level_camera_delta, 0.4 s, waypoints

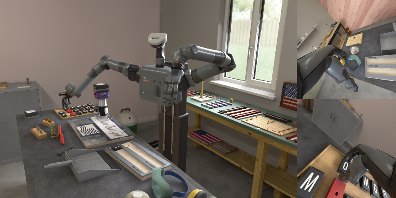R -696 650 2060, -1 100 2, -57 -2 82, 53, tips 17 12 123, 27 81 124, 6 81 124, -13 40 66. L 107 316 1173, 0 100 -1, 33 1 94, 96, tips 17 13 122, 29 -106 123, 6 -107 125, -18 -107 121. Base. Camera 674, 0 27 96, 100 -1 0

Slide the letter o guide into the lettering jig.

R500500500500500500491t500505500i500495500m500495500r500500500 L500500500 B500500500
